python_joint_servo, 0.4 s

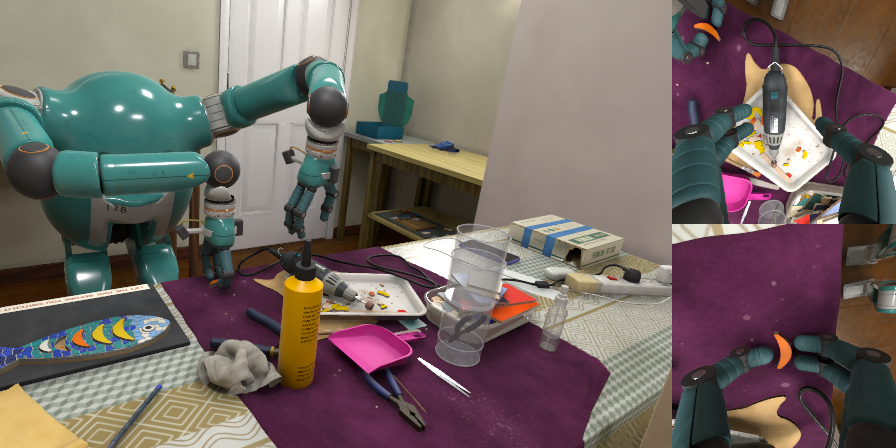R joints 110 25 -68 81 79 -94 -98, 512 69 3, 2 0 -100, -100 8 -2, 20, tips 0 -20 130, 12 18 131, -12 18 131. L joints 143 56 -116 69 -55 91 142, 590 228 145, -18 8 -98, -33 93 13, 69, tips 0 44 145, 12 -43 147, -12 -42 147. Torso joints 335. Base. Camera 1338 -272 450, -76 57 -32, 57 82 11
right.servo_j([1.921, 0.441, -1.188, 1.407, 1.382, -1.632, -1.707])
right.gripper.move(0.020)
right.move_thumb(0.000, -0.020, 0.130)
right.move_index(0.012, 0.018, 0.131)
right.move_middle(-0.012, 0.018, 0.131)
left.servo_j([2.503, 0.986, -2.018, 1.200, -0.957, 1.588, 2.483])
left.gripper.move(0.069)
left.move_thumb(0.000, 0.044, 0.145)
left.move_index(0.012, -0.043, 0.147)
left.move_middle(-0.012, -0.042, 0.147)
torso.move(0.335)
base.move(0.000, 0.000, 0.000)

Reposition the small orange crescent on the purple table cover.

right.gripper.move(0.005)
right.move_thumb(0.000, -0.012, 0.130)
right.move_index(0.012, 0.010, 0.131)
right.move_middle(-0.012, 0.010, 0.131)
left.move_thumb(0.000, 0.043, 0.145)
left.move_middle(-0.012, -0.043, 0.147)
